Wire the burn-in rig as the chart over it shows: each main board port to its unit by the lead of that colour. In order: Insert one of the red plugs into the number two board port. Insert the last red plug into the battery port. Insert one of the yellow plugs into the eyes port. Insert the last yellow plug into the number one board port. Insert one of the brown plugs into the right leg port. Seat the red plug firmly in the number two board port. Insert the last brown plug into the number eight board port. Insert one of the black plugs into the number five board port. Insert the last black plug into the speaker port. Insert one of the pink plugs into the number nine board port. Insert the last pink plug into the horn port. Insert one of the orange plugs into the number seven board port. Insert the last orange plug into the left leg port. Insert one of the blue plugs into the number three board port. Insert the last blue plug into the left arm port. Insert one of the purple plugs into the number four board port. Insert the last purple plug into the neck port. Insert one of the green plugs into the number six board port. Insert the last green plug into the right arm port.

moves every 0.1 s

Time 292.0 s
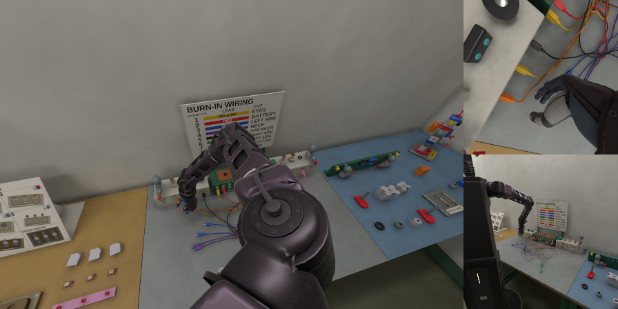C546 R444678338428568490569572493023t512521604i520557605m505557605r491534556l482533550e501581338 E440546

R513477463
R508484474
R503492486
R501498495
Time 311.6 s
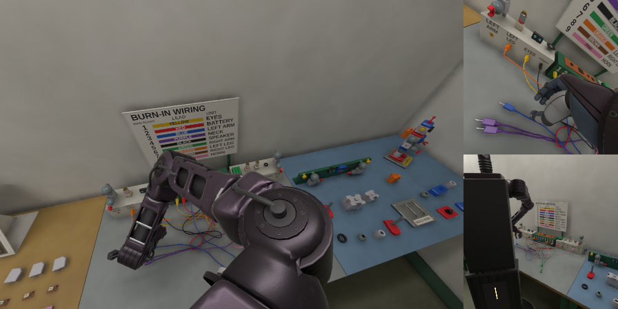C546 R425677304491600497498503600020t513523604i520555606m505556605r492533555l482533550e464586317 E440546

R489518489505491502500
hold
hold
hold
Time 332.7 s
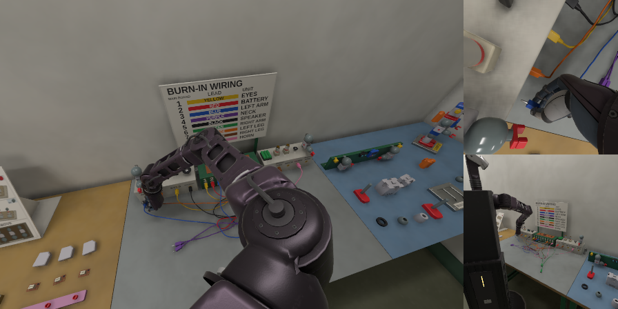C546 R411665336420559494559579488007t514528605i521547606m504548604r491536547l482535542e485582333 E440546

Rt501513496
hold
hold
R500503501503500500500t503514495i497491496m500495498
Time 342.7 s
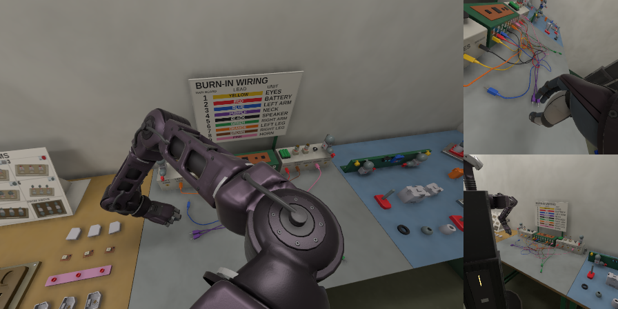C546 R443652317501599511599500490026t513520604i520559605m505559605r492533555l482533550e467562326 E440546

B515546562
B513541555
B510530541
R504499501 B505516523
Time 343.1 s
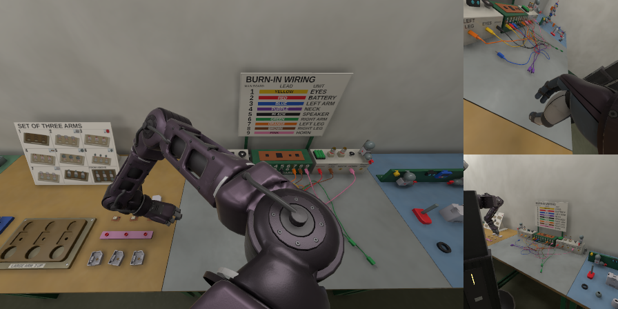C546 R445652318502599511599499490026t513520604i520559605m505559605r492533555l482533550e467562327 E440546

hold
hold
hold
hold
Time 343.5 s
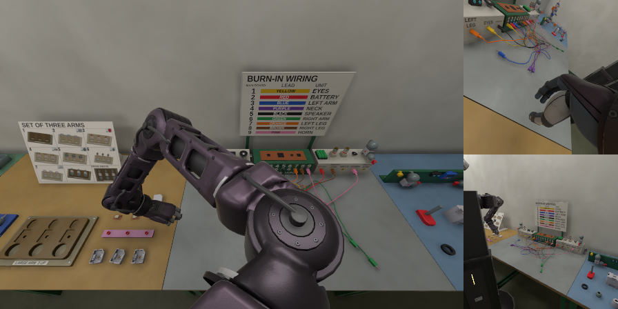C546 R444652318501599511599500490026t513520604i520559605m505559605r492533555l482533550e463562324 E440546

hold
hold
hold
hold
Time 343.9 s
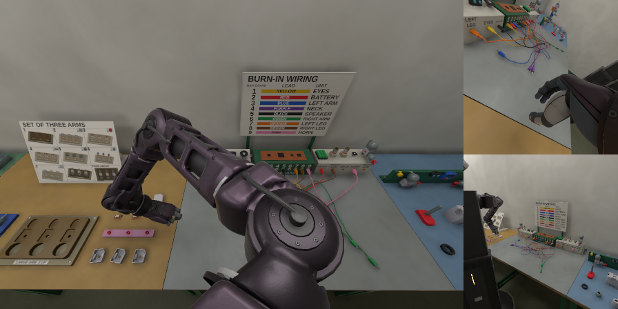C546 R444652318502599511599500490026t513520604i520559605m505559605r492533555l482533550e463562324 E440546

hold
hold
R512499507500503500500
R525499517500506500500
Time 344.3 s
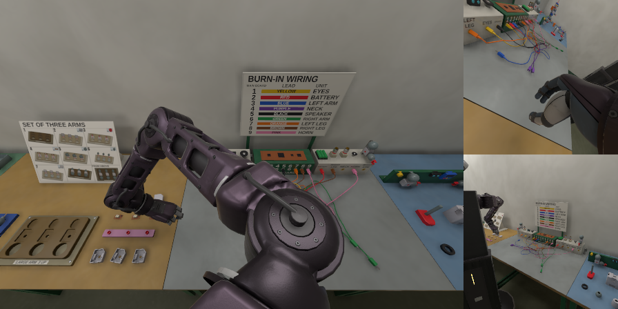C546 R447652320502599511599499487026t513520604i520559605m505559605r492533555l482533550e465561326 E440546

R538499528500509500500
R544500532500511500500
R547500534500512500500
R548499533500512500500
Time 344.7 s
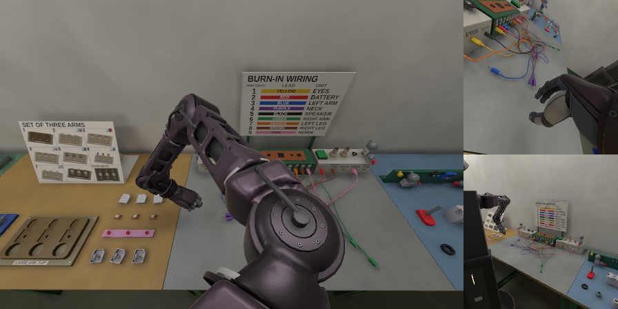C546 R463652332503599510596500473026t513520604i520559605m505559605r492533555l482533550e478559335 E440546

R548500534500512500500
R548501534500512500500e541495515
R547506534501511500500e541502512
R544511532501509500500e540510509
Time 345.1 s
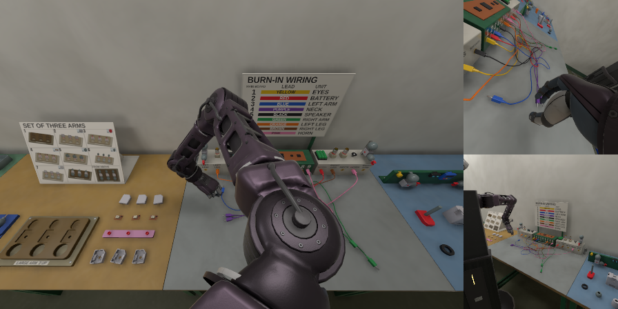C546 R482654346504599509591500459026t513520604i520559605m505559605r492533555l482533550e495558341 E440546

R536519525500506500500
R524522518500504500500
R512516508e505514499
R503507502
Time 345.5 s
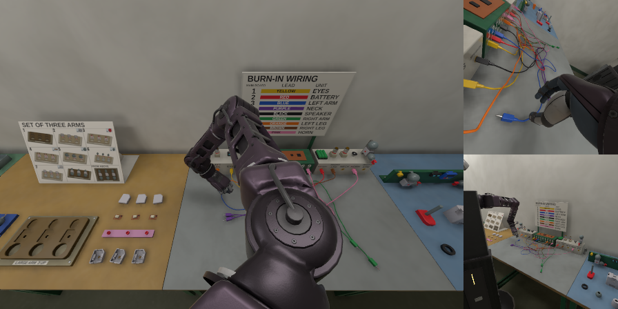C546 R490661352505600509589500454026t513520604i520559605m505559605r492533555l482533550e503565342 E440546

hold
hold
R500499499
R500501501501497501500
R499504504502493502500
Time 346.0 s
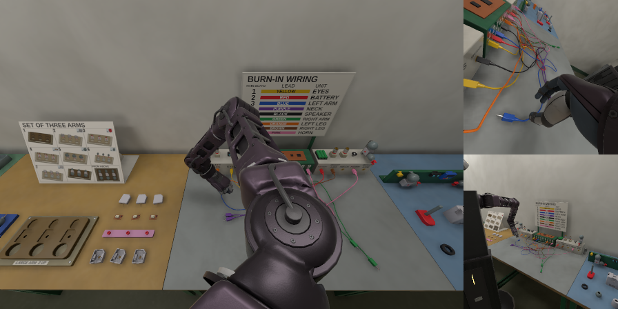C546 R490661352504599509589500455026t513520604i520559605m505559605r492533555l482533550e503565342 E440546

R497509508502487504500e503509500
R497516511502482505500e507514499
R497523513502482505500e506520497
R497530513502484505500e501524495
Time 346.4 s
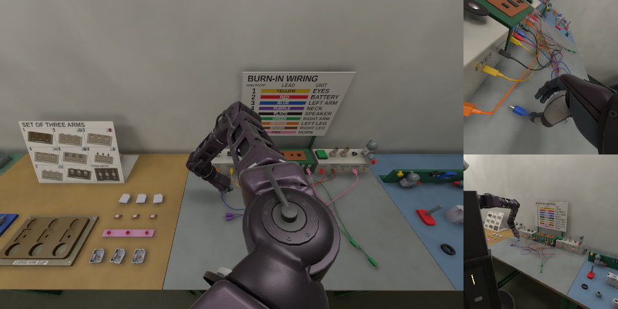C546 R489665356498599512596506472026t513520604i520559605m505559605r492533555l482533550e504569342 E440546

R498530509501489504500e498524494
R499523504501493503500
R499512501
R500505499
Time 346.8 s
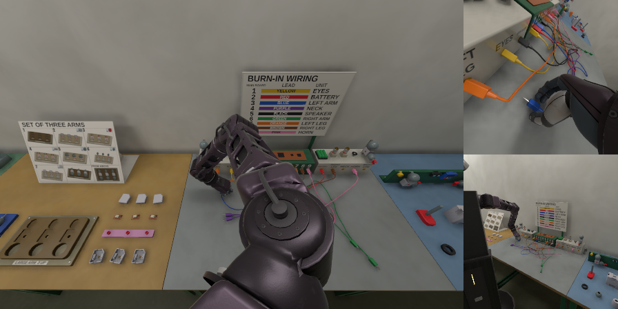C546 R488675359491599512598510485026t513520604i520559605m505559605r492533555l482533550e503576340 E440546

R500501499
Rm500500501
Rm500501501
Rt500505500i500494500m500497501
Rm500496501
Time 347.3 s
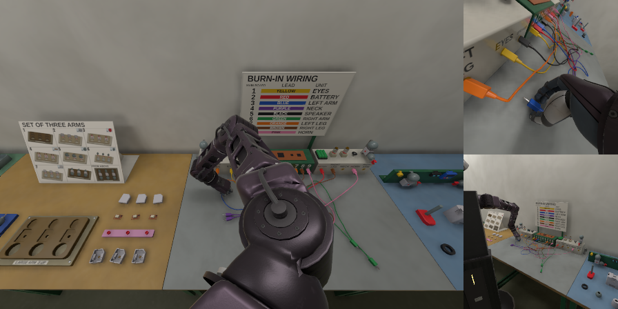C546 R488676359491599512598511485021t513523604i520556606m505557605r492533555l482533550e503577340 E440546

Rt500505500i500494500
Rt500504500i500494500m500495500
Rt500504500i500494500m500495500
Rt500504500i500494500m500495500
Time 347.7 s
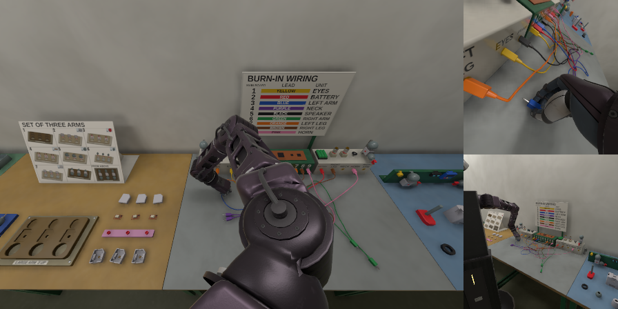C546 R488676359491599512598511485010t513527605i520549606m505550605r492533555l482533550e503577340 E440546

Rt500499500m500496501
Rt500501499m500500501
Rt501509497i499495498m500498499r500501499
Rt502517495i498494497m499496497r500500498l500500498
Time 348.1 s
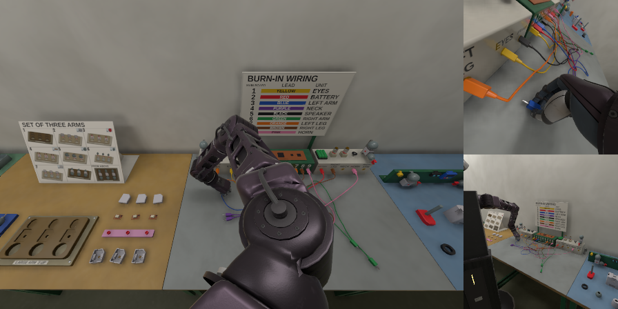C546 R488676359491599512598511485008t512527604i521547606m506549605r492534555l482533550e503577340 E440546

R500499499t502520493i498491496m499493496r500500497l501500498
R500491499l501500498
R499479499500500501500t502514495m500494497r500500498l501500498
R494461497499501508500t502511496i497493497m500496498r500500498
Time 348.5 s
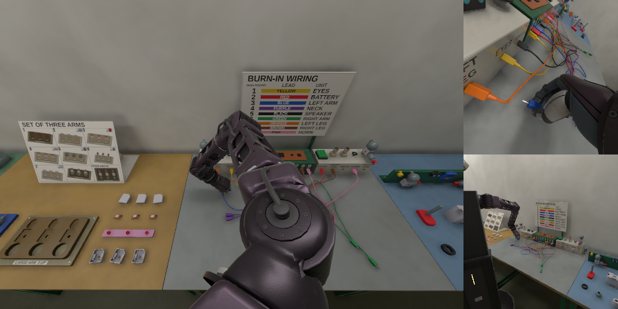C546 R488671359490599512598512485006t512529604i521547606m505549604r492533552l483533547e505574341 E440546

R488449493499501516500t502512496i497492497m500495498r500500498l500500498
R481456489498501525500t503514495m500494497r500500498l500500498
R476473486498500531500t503516494i498490496r500500498e550485499
R472491486498500535500t503517494m500493497r500501498l500501498e540498496
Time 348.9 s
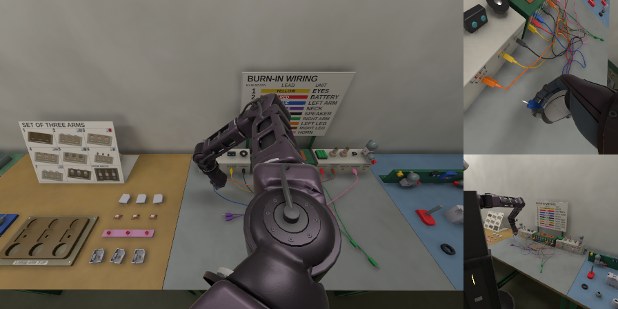C546 R479657355457590511588544484006t512529604i520547605m505549604r492533549l482533545e522563343 E440546

R470504487499499534500
R473517495499498528500r500501499
R479525502500498520500
R488520505500499511500
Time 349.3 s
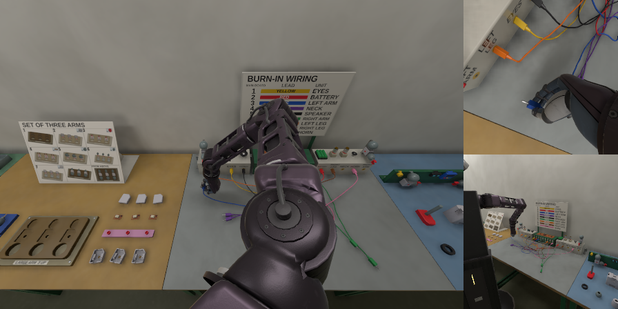C546 R468663354430570509569571485006t512529604i521547605m505549605r492534548l482534544e527566342 E440546

Rr499501499l500501499
R499502500
Rt503511497i498493498m499495498
Rr500501499
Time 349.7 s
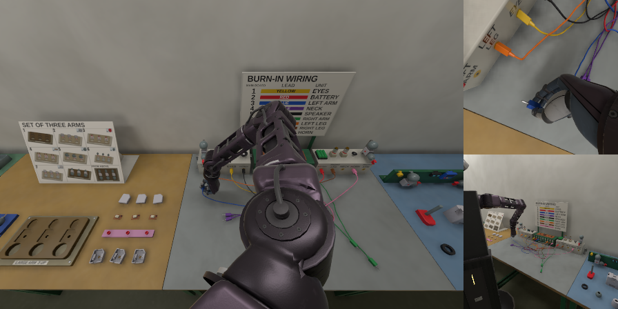C546 R468664355428569509568572485006t512529604i521547606m505549605r491535547l482535543e526568342 E440546

Ri498492497
hold
R500500508499502500500
R499500521497503500500
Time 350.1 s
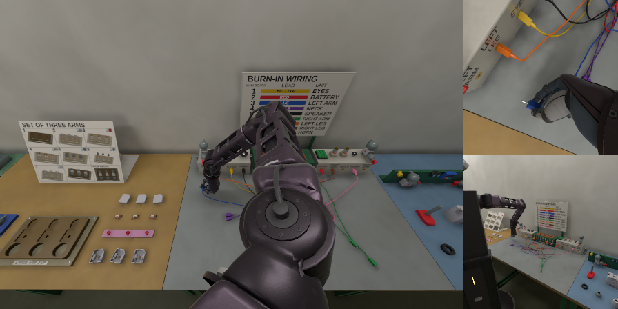C546 R468664357428569509567572483007t512528604i521547606m505549605r491536547l482535543e526568342 E440546

R499500532496504500500
R499500535496505500500t503513496
R499500530497504500500t504515495i498492497m500494497
R498499524498503500500t504516494i497491496
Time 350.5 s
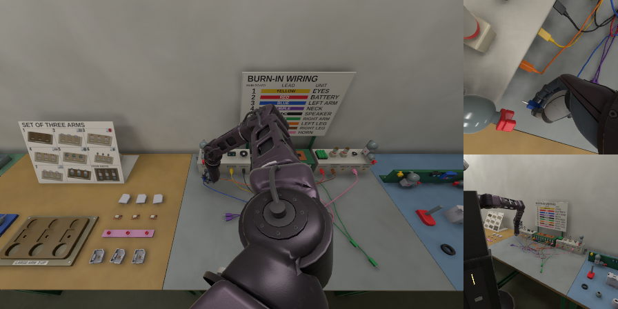C546 R468664369429570509566571476006t512529604i521547606m505548604r491536547l482535543e522570341 E440546

R499499515499502500500i497490496m500493497
Rt503512496i498492497m500496498
hold
hold
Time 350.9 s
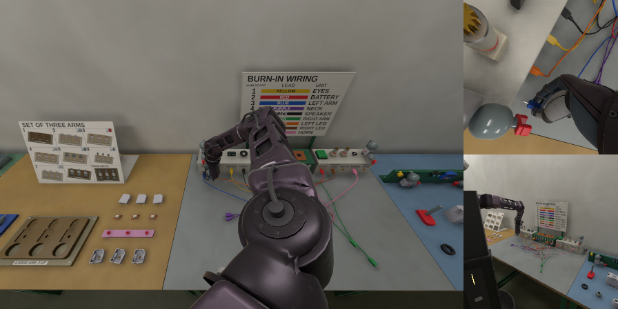C546 R468664372429570510566571474007t512529604i520547606m505549604r491536547l482535543e521571341 E440546

R500504502502500500500m500495498
R500507505503499500500
R500508506
R500506505502499500500
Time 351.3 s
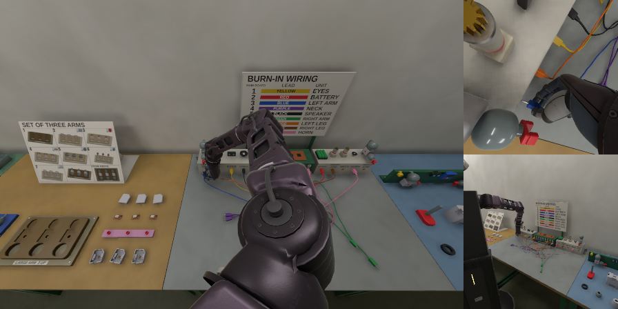C546 R468667375429569511566571477007t512529604i520547606m505549604r491536547l482535543e519573341 E440546

R500503504
R500501504
R499499504
R499499504
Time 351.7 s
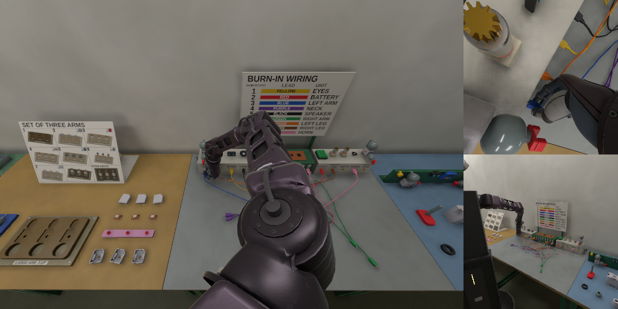C546 R468668376429569511566572478007t512529604i520547606m505549604r491536547l482535543e518574341 E440546

R499499504
R500499504
R500499504
R500499504t504513495i498491496m500494497
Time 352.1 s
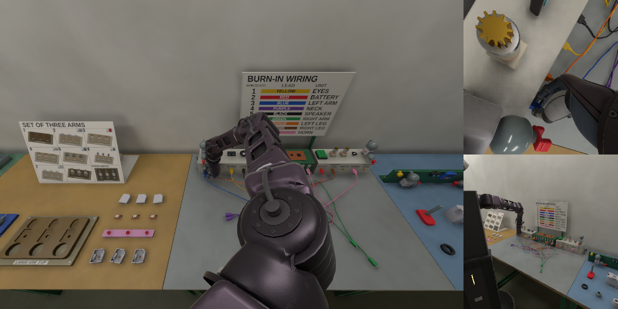C546 R468667378429569511566572478007t512529604i520547606m505549605r491536547l482535543e517575341 E440546

Rt504515495i498490496m500493497
Rt504517494i497489496
R499499501i497489496
Rm500492497
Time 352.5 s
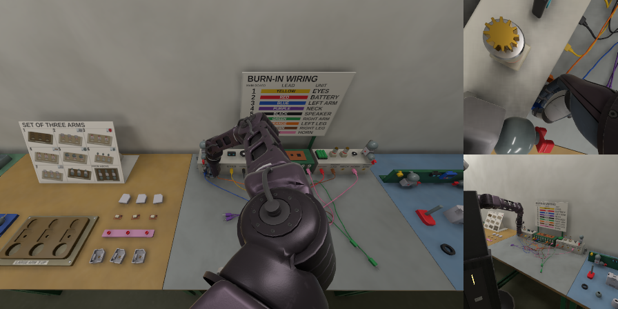C546 R468667379429569511566571478006t512530604i520548606m505549605r491536547l482535543e517576341 E440546

Rt505516494
R499499500t506526488i497484493m499487494r500500501
R500499499t508536478i496478488m499482489
Ri496478488
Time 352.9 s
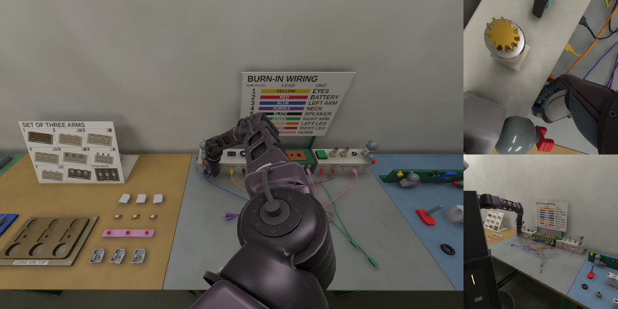C546 R468667379429569511566572478005t512530604i519547606m504548604r492536548l482535543e517575341 E440546

R500499501t507535480i496479489m500483490r500501499
R499499503t506527487i497483492m500487493
R498498506t507529485i496482491m500486492
R498498508t508533482i495480490m500484491
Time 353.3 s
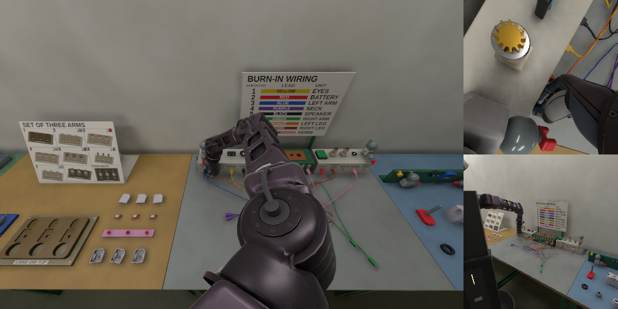C546 R467667380429569511566571478005t510530604i519547606m501548604r492537547l482535543e516576341 E440546

R497499509t507537478i496478489m503483491
R497498510t508538477i495477489m502482490
R497496510m499480489
R498496507
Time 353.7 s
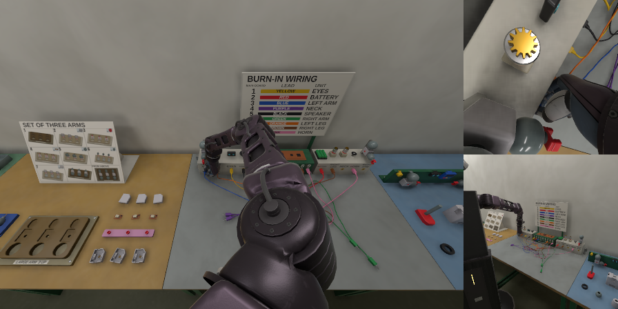C546 R467667381429570510567571477004t510532603i521548606m504549605r492537547l482535543e514577341 E440546

R499496507
R500498507
R500499507
R499500507
hold
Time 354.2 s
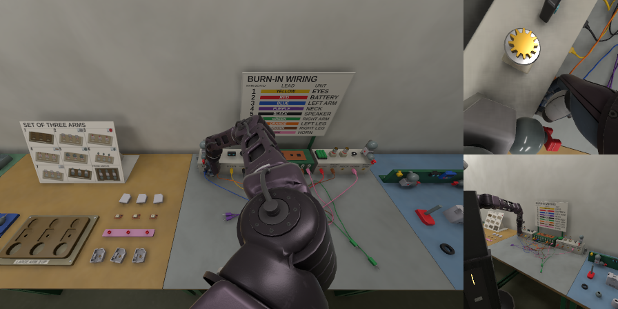C546 R467667382429570510567571477004t510532604i521548607m504550606r492537547l482535543e514577341 E440546

hold
R500500504
R501501500
R501501497
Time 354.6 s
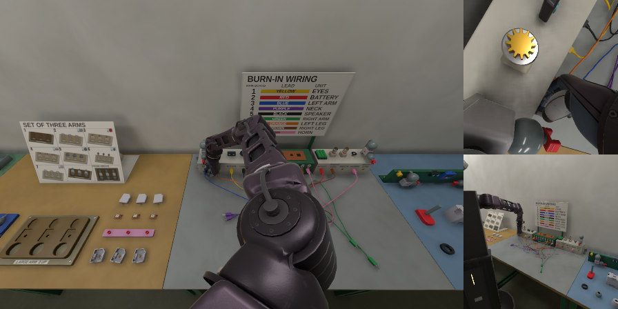C546 R468667381429569511566571477004t511532604i521548606m504549606r492537547l482535543e515577341 E440546

R501500495
hold
Rt507538476i493475488m499479488
hold
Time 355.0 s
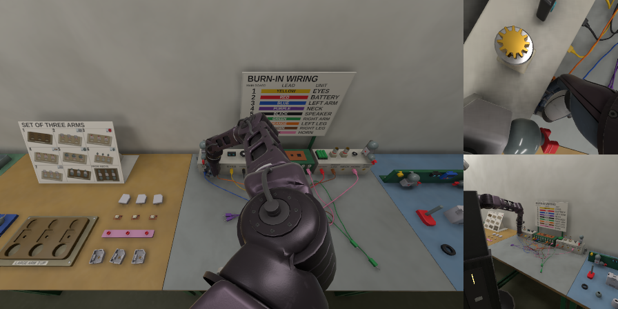C546 R468667380429569512566572478004t511531604i521547607m505549605r492537547l482535543e516576340 E440546

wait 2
Rt506536479i494479490m499481489r500499501
Rt504520491i497490495m500492495r500498502l500500502
Rt502499499i499505498m500504499r500499504l501498506
Rt501491501i500510500m500509500r500499505l500499504
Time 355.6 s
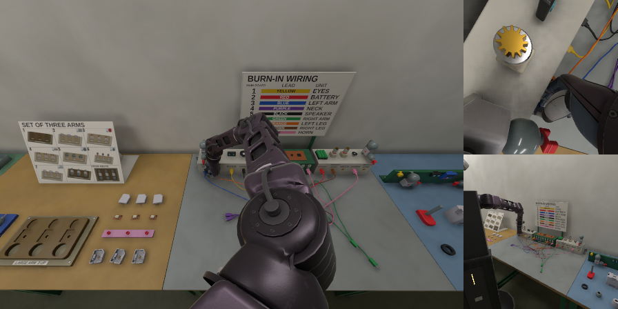C546 R468667380429569512566572478007t512530604i521549606m506550605r492535549l482534545e516576340 E440546

Rt500490500i500510499m500509500
Rt500491500i499507499m500506500l500500501
Rt500497500m500501500r500500502
R501500498l500500501
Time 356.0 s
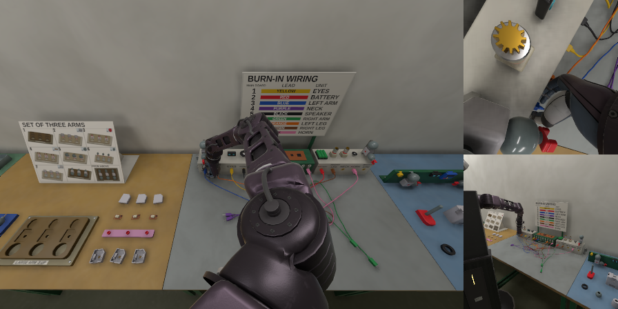C546 R468667379429569511566572478022t513522604i520555604m505558605r492534553l482533548e517576341 E440546

R502498497r500500502l500500501
R504496495501501499500i500505501l500500501
R509490487503504499500
R515481474506507498500
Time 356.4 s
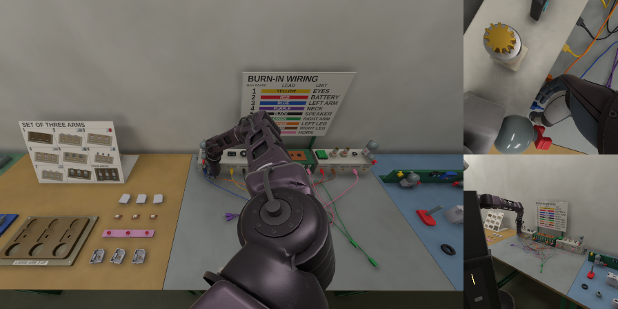C546 R468667378429570512566571478023t513521604i519557605m505557605r492534555l482533549e519573341 E440546

R516473463508508498500i501503501l501500501
R511471455508508497500i501499500
R505473456507508498500i500497500
R501478462506507498500
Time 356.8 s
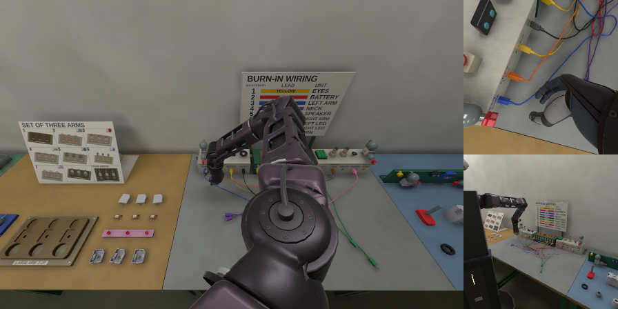C546 R474656363434570528567571478024t513521604i520559605m505557605r492534555l482533550e532564341 E440546

R499484474505505499500
R499492486
hold
hold
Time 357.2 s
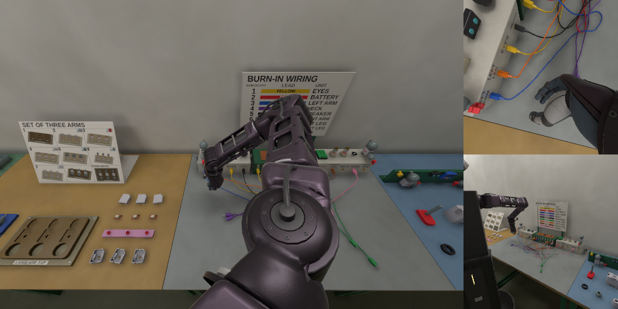C546 R474652357436569535566572478024t513521604i520557605m505557605r492534555l482533550e535562340 E440546

hold
hold
hold
B494498503
B484494508
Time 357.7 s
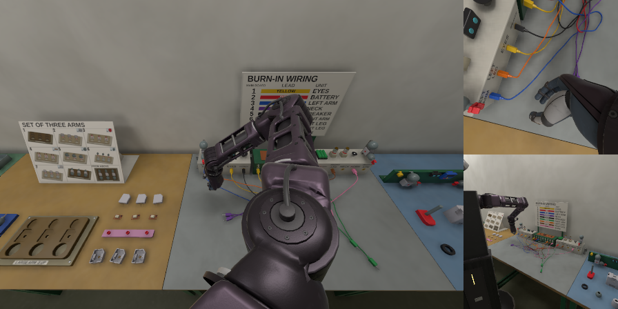C546 R474652356437569534566572478024t513521604i520557605m505557605r492534555l482533550e536562340 E440546

B473488515
B463484520
R503499499 B454480525
B447477529
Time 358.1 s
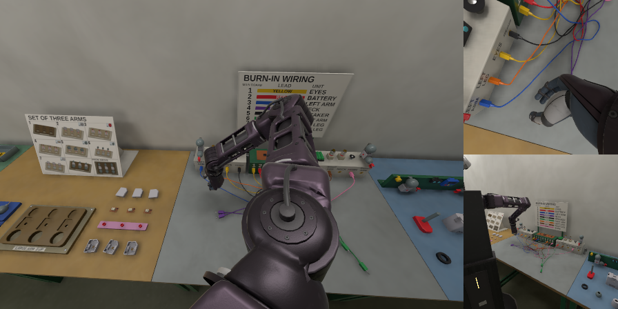C546 R474652357436569534566572478024t513521604i520557605m505557605r492534555l482533550e536562340 E440546

B442474532
B439473534
B438473534
B439473533
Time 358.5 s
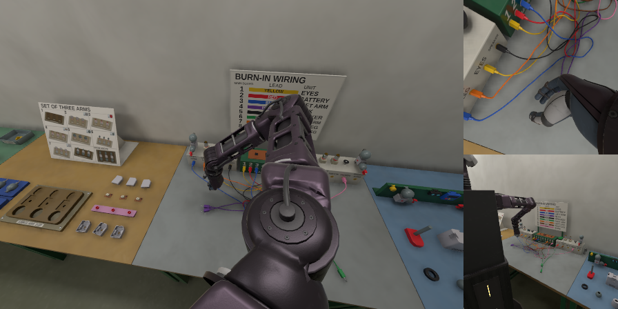C546 R474652357436569534566572478024t513521604i520557605m505557605r492534555l482533550e535563340 E440546

B443475531
R498500499500501500500 B449478528
B457482523
B466485519
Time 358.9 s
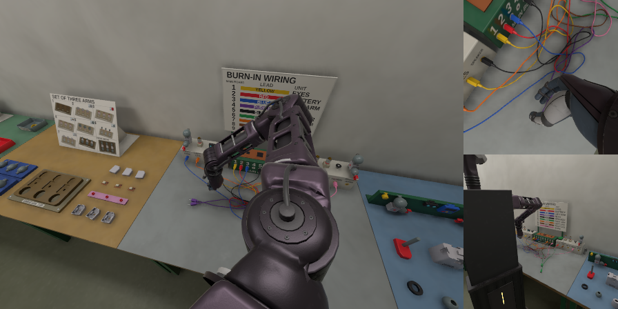C546 R473652357436569535566572478024t513521604i520557605m505557605r492534555l482533550e534563341 E440546

R498500500 B476489513
B488495507
hold
hold
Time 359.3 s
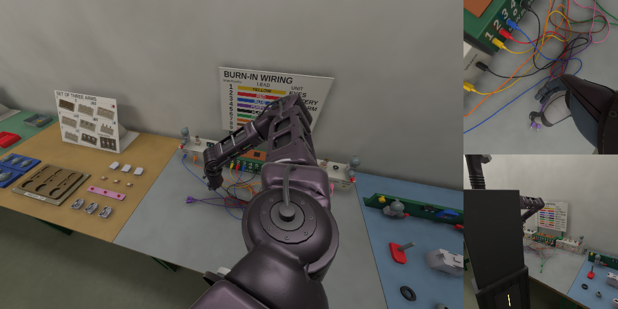C546 R473652357436569535566572478024t513521604i520557605m505557605r492534555l482533550e533563340 E440546

hold
hold
hold
hold
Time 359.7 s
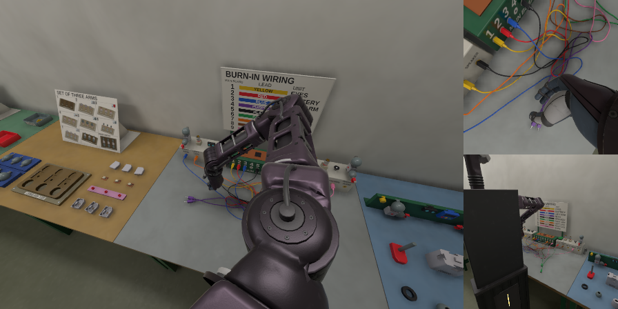C546 R474652357437569535566572478024t513521604i520557605m505557605r492534555l482533550e535563340 E440546

hold
R499500499500499499500
R497499498499493497500
R495499498498485493500
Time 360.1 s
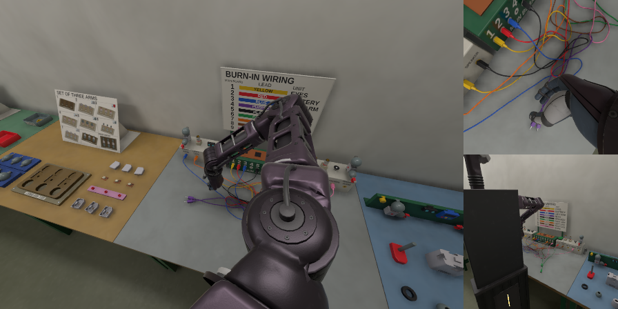C546 R474652357437570534567571478024t513521604i520557605m505557605r492534555l482533550e534563341 E440546

R493498497498478489500
R491499496499473487500
R490499495500471486500
R489499495501470485500
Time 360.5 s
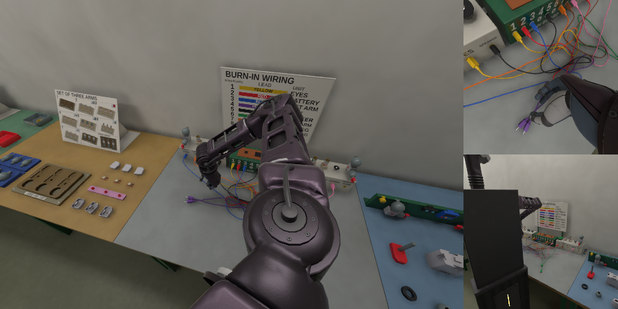C546 R471652355440579513580560499024t513521604i520557605m505557605r492534555l482533550e528563342 E440546

R489498495502470485500
R489498494503470486500
R490499494505471486500e476499502
R490499494507471487500e474496502
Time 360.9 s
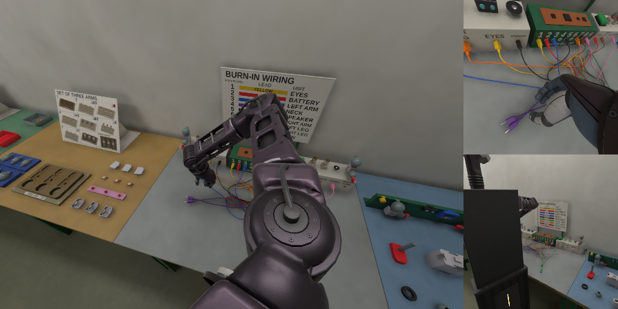C546 R467652352458590493582541539024t513521604i520557605m505557605r492534555l482533550e519563343 E440546

R489499493508471488500e476496501
R489499493509471488500
R489500492510471489500
R489502491511470490500
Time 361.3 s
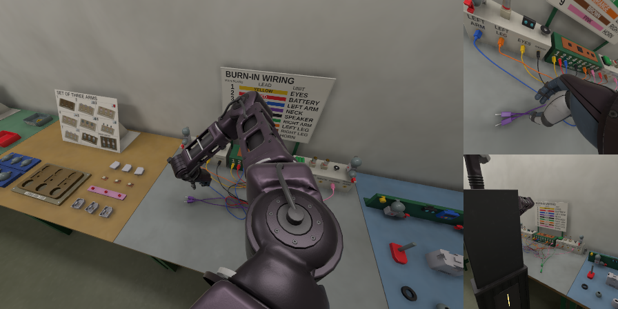C546 R464652350475596490568525569024t513521604i520557605m505557605r492534555l482533550e510562343 E440546

R488505491512470492500
R488509490512472493500
R489517491511477495500
R492524492508483497500
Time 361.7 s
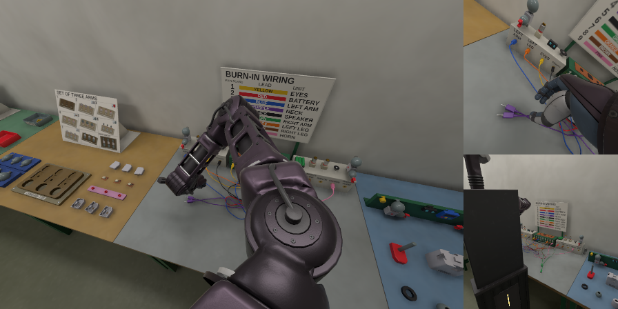C546 R460655348488599498538506592024t513521604i520557605m505557605r492534555l482533550e501565342 E440546

R495518495505490499500
R499508497
hold
hold
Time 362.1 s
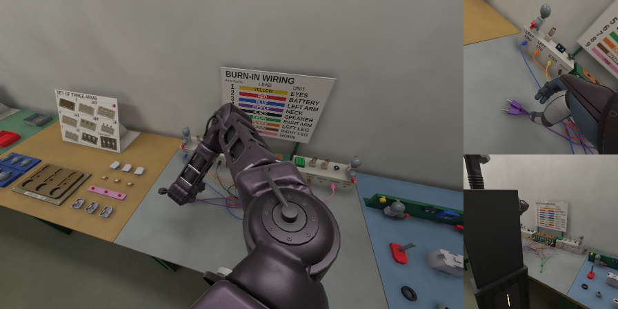C546 R459661346490599503526500596024t513521604i520557605m505557605r492534555l482533550e498569341 E440546

hold
R492504504t500499500i500501500m500501500
R484509510
R478517514i500501500m500501500
